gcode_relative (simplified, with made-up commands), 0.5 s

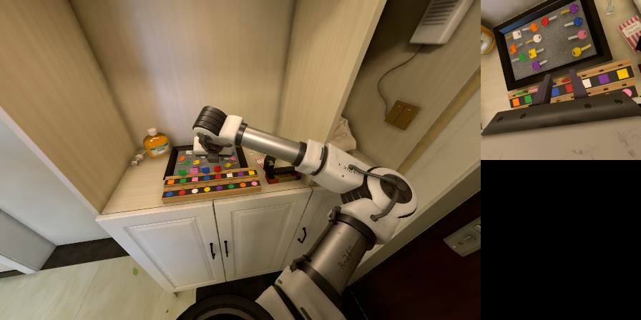R 720 -26 112, 56 -1 -83, -13 -99 -7, 34. Base. Head -12 38. Camera 254 -18 457, 77 -17 -61, -21 -98 0

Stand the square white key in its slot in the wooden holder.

G91 G1 X37.0 Y19.1 Z1.6 A9.9 B11.6 C-11.8 S33.9
